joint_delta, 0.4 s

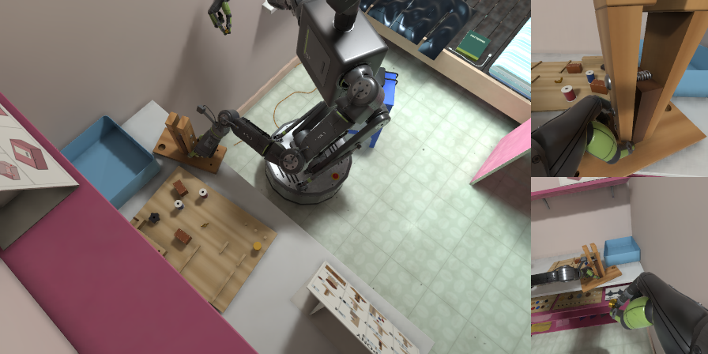R joints -13 49 49 129 100 -87 34, 320 -309 269, -2 70 -71, 100 4 1, 0, tips 18 38 125, 16 52 126, 6 44 65, -10 42 57, -22 42 52. L joints 54 12 -74 81 7 -76 127, 604 -5 40, 40 -41 -82, -71 -71 0, 27, tips 21 -19 125, 22 -77 126, 7 -45 63, -10 -42 56, -22 -42 51. Torso joints 404. Base. Camera 590 649 1261, -15 -33 -93, -91 41 1

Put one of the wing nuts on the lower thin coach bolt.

R500499500500500500499500t501507498i501492497m500500501r500500500l500500500 L502576488563532564459485t501460485i498539485m500501501r500501500l500500500 B500500500
